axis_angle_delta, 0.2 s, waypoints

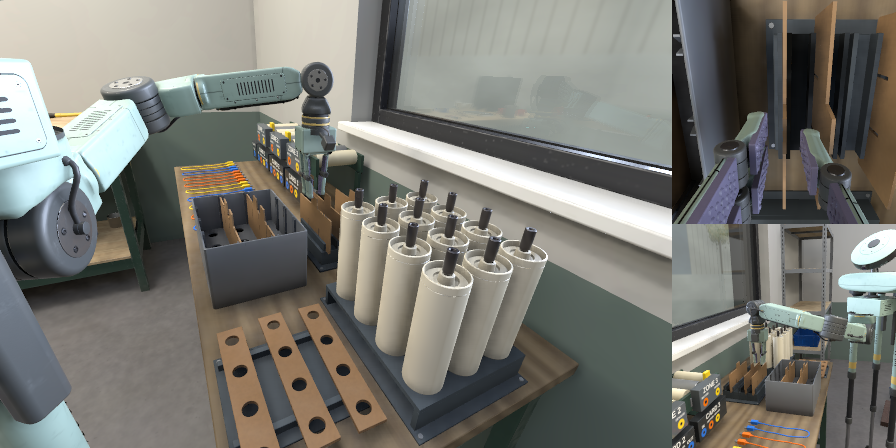R 714 -201 134, 0 0 -100, 63 -77 0, 24. Base. Camera -2 -407 403, 88 18 -44, 22 -97 5

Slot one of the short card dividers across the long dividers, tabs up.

position: -0.1 0.0 -2.1; rotation: -0.82 -0.26 -0.52 0.1
base: 0.0 0.0 0.0
